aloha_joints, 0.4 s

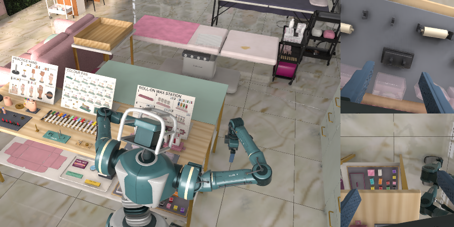R joints 141 72 -125 112 -72 99 -66, 377 -359 241, 0 -2 -100, -97 -23 0, 110. L joints 92 34 -102 114 -93 79 81, 387 95 63, 0 0 -100, 0 100 0, 65. Torso joints 352. Base. Camera -857 -374 1466, 74 23 -63, 32 -95 4
[1.606, 0.585, -1.777, 1.993, -1.624, 1.385, 1.412, 0.59, 2.467, 1.255, -2.182, 1.960, -1.255, 1.720, -1.158, 1.00, 0.352, 0.000, 0.000, 0.000]

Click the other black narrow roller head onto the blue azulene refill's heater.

[1.584, 0.582, -1.790, 1.997, -1.648, 1.370, 1.424, 0.59, 2.467, 1.255, -2.182, 1.960, -1.256, 1.720, -1.158, 1.00, 0.352, 0.000, 0.000, 0.000]
